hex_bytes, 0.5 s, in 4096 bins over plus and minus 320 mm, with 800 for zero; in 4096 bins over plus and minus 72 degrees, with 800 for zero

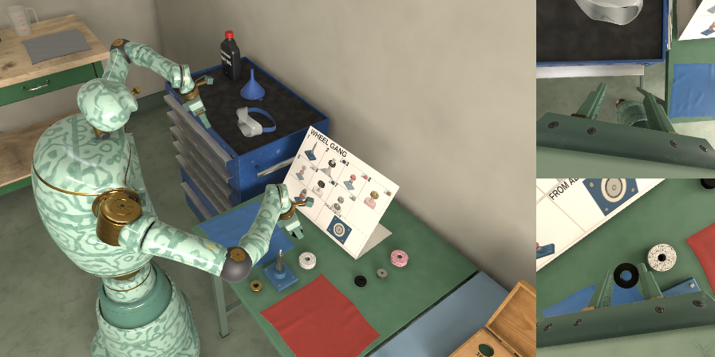R 103 1137 960, 36 92 14, 32 2 -95, 38. L -235 951 1343, 31 94 11, 34 -1 -94, 60. Base. Camera 2050, 0 68 73, 100 0 0

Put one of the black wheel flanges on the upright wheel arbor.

6DB9135A86B9812ACEC1880080080080080080073E800800800
